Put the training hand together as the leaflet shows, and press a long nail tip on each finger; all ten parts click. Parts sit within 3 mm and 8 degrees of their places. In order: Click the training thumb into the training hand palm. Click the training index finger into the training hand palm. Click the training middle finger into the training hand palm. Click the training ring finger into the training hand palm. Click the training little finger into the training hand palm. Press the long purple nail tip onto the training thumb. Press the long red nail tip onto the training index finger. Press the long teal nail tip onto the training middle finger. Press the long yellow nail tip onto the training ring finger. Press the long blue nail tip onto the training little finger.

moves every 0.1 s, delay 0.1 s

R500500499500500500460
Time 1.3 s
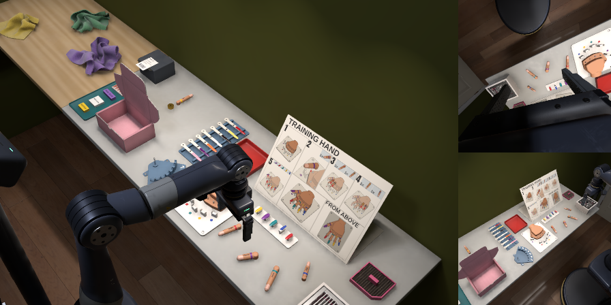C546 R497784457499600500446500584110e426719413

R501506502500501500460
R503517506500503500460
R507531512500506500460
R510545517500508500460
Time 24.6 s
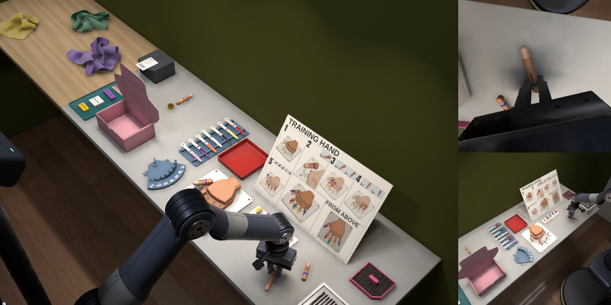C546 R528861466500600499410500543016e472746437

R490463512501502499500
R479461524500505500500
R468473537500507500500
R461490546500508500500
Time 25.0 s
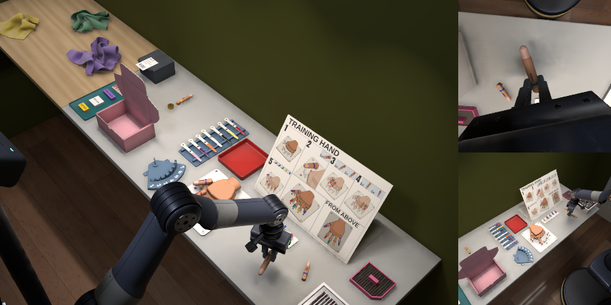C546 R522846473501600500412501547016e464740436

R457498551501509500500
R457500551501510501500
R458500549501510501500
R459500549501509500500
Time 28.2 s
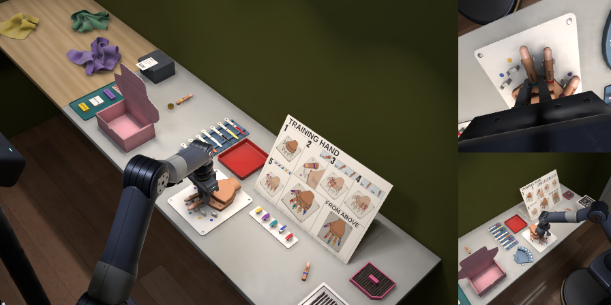C546 R472855533501600500437501577016e442751469

R500511499
R500506499
R500501499
R500500499
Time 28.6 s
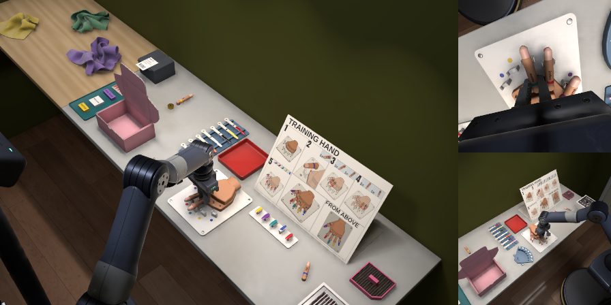C546 R472855533501600500437501577016e442751469

hold
hold
R500500499500500500510
R500500499500500500505
hold
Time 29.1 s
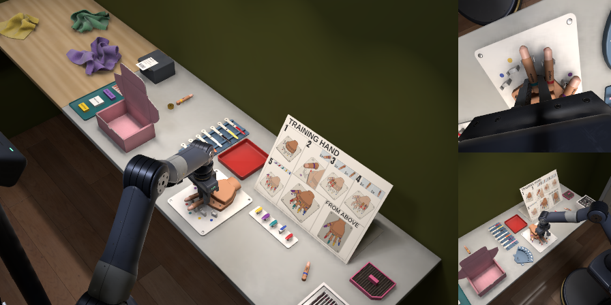C546 R472855533500600500437501577021e442751469

hold
hold
hold
R499488499
R500475499500498500510
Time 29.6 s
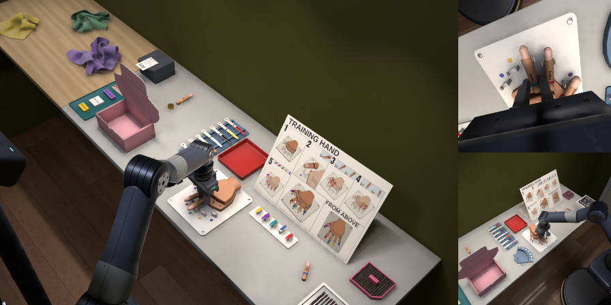C546 R472855533500600499437501577021e442751469

R504465498501490500500
R509464495500481500500
R512475494500474500500
R512490494500470500500
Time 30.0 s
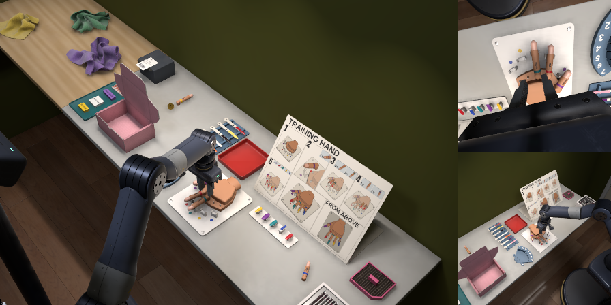C546 R475841532501600500423501563031e441746465

R513497494500468500500
R514499494500468500500
R514499494500468500500
R513499494499468499500
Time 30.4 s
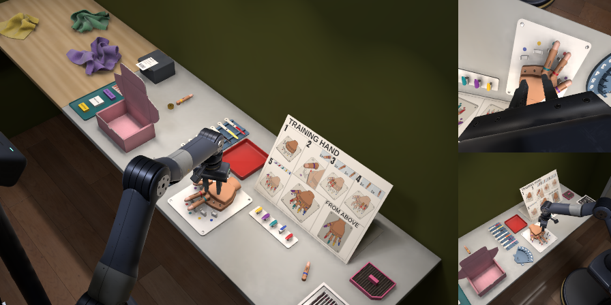C546 R481840531500600500402500521031e444745463

R513499494500468499500
R513499494500469500500
R514499494500469500500
R513499494500468500500
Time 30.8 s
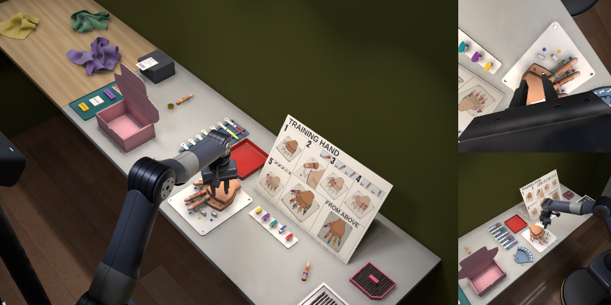C546 R486840529500600500402500479031e447746462

R513500494500469499500
R514500494500469499500
R513499494500468500500
R513499494500468500500
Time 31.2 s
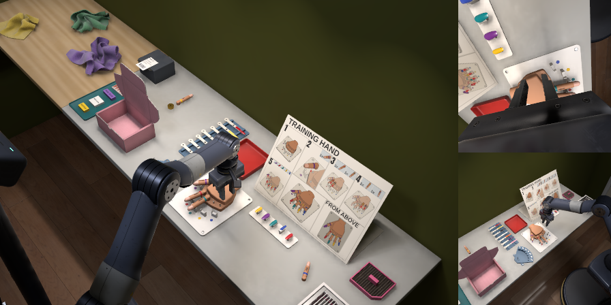C546 R492840527500600500427500432031e450747462

R513499493500469499500
R513499493500468499500
R513499494500469500500
R514499494499469500500
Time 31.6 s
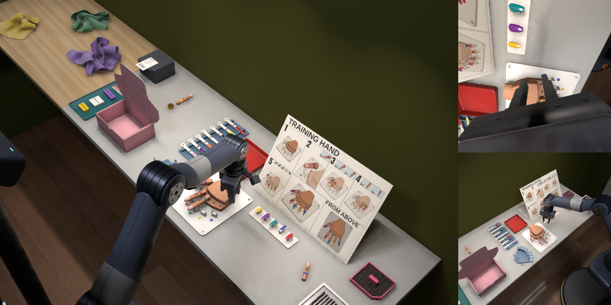C546 R498840524500600500467500406031e452748461

R513499494499468499500
R513499494500468499500
R513499494500469500500
R513499494500470500500
